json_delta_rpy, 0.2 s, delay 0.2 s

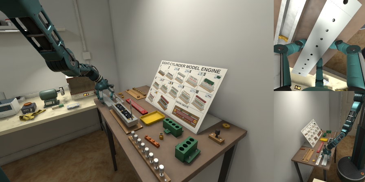R 534 129 21, 0 0 -100, -81 59 0, 59, tips 0 -46 152, 30 17 151, -30 17 151. Base. Camera -116 -415 395, 85 38 -37, 38 -92 -7

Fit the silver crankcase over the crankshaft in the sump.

{"arm": {"position": {"x": -0.2, "y": 0.0, "z": 9.6}, "grip": 0.30, "index": {"index_x": 1.0, "index_y": 0.0, "index_z": 0.1}, "middle": {"middle_x": -1.0, "middle_y": -0.5, "middle_z": 0.5}}}
